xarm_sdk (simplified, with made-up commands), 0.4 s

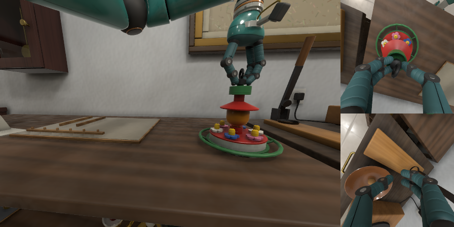R 694 -243 160, 25 31 -92, 37 85 39, 15, tips 0 -17 145, 12 16 147, -12 16 147. L 536 52 181, 1 1 -100, -70 71 0, 15, tips 0 16 144, 12 -16 145, -12 -16 145. Base. Head 31 10. Camera 172 48 144, 84 51 -17, 52 -85 0
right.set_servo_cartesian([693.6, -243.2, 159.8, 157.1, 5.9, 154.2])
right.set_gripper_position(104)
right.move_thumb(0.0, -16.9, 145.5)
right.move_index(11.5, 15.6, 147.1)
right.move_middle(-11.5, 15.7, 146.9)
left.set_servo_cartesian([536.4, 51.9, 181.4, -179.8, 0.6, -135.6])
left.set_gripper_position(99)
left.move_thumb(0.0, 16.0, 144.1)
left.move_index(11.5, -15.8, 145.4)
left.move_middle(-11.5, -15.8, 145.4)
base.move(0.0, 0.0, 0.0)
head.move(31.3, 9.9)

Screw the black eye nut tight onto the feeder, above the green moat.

right.set_servo_cartesian([693.9, -243.1, 159.6, 157.2, 5.9, 154.2])
right.set_gripper_position(103)
right.move_thumb(0.0, -16.7, 145.5)
right.move_index(11.5, 15.7, 147.1)
right.move_middle(-11.5, 15.8, 146.9)
left.set_servo_cartesian([537.2, 52.4, 182.3, -180.4, 0.7, -135.7])
left.set_gripper_position(110)
left.move_thumb(0.0, 17.8, 144.2)
left.move_index(11.5, -17.4, 145.4)
left.move_middle(-11.5, -17.3, 145.4)
base.move(0.2, 0.0, 0.0)
head.move(31.2, 9.9)
